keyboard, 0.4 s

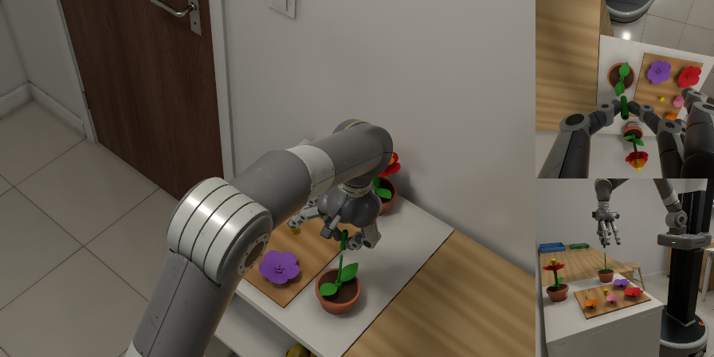R 139 1099 826, -2 99 10, -82 -7 57, 7, tips 0 -17 176, 30 100 174, 0 13 178, -30 100 174. Base. Camera 1337, -1 75 67, 100 1 0

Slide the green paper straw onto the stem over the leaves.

> a1 f24 x7
